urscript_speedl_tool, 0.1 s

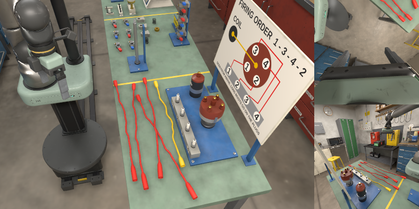R -312 541 541, -2 99 -15, 74 -9 -67, 110. Base. Camera 832, 1 76 66, 100 -1 0

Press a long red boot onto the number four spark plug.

speedl(in_tool([0.013, 0.202, 0.065, -0.05, -0.14, -0.34]), a=5)
rq_move(0)
set_base([0.000, 0.000, 0.00])
